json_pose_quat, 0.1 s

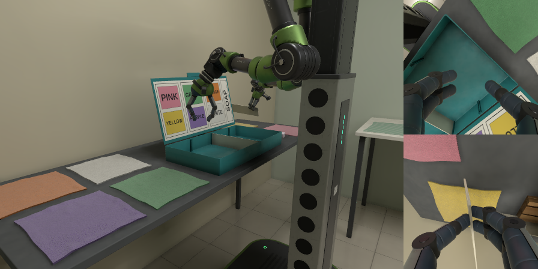R 442 -474 162, 43 -24 -87, -5 96 -29, 0, tips 0 -7 144, 12 6 146, -12 7 146. L 296 215 211, 3 0 -100, 79 61 2, 40, tips 0 29 146, 12 -28 146, -12 -28 146. Base. Camera -389 1058 399, 61 -75 -23, -78 -63 0
{"right": {"position": [0.442, -0.474, 0.162], "rotation": [0.215, -0.056, 0.965, -0.137], "gripper": 0.000, "thumb": [0.000, -0.007, 0.144], "index": [0.012, 0.006, 0.146], "middle": [-0.012, 0.007, 0.146]}, "left": {"position": [0.296, 0.215, 0.211], "rotation": [0.012, 0.440, 0.898, 0.008], "gripper": 0.040, "thumb": [0.000, 0.029, 0.146], "index": [0.012, -0.028, 0.146], "middle": [-0.012, -0.028, 0.146]}, "base": [0.000, 0.000, 0.000]}

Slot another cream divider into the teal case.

{"right": {"position": [0.442, -0.454, 0.161], "rotation": [0.184, -0.025, 0.980, -0.075], "thumb": [0.000, 0.019, 0.128], "index": [0.012, -0.015, 0.134], "middle": [-0.012, -0.018, 0.131]}, "left": {"thumb": [0.000, 0.030, 0.145]}}
